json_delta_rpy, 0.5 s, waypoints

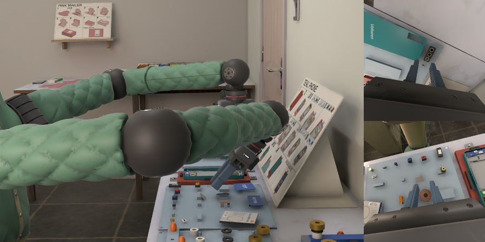R 640 204 865, -63 -12 -77, -21 98 2, 28. L 640 604 889, 2 -4 -100, 92 38 0, 28. Camera 856 -1072 1269, -23 96 -19, 97 23 -3

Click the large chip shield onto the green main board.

{"right": {"position": {"x": -1.9, "y": -15.0, "z": -5.1}, "rotation": {"roll": -0.9, "pitch": 3.9, "yaw": -0.1}}, "left": {"position": {"x": -0.5, "y": 0.0, "z": -0.3}, "rotation": {"roll": -0.2, "pitch": 0.0, "yaw": 0.3}}}
